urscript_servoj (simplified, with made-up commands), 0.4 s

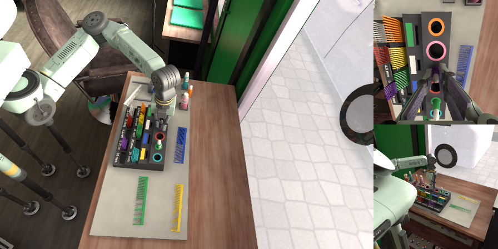R joints -64 112 79 108 66 93 -138, 670 39 104, 0 0 -100, 100 1 0, 13. Torso joints 609. Base. Camera 683 -438 798, 11 57 -81, 99 4 16
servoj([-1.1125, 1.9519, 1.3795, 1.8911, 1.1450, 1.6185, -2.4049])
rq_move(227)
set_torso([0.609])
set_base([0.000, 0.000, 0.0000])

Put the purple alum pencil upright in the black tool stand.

servoj([-1.1167, 1.9555, 1.3789, 1.8987, 1.1498, 1.6134, -2.4164])
rq_move(195)
set_base([0.000, 0.000, 0.0001])
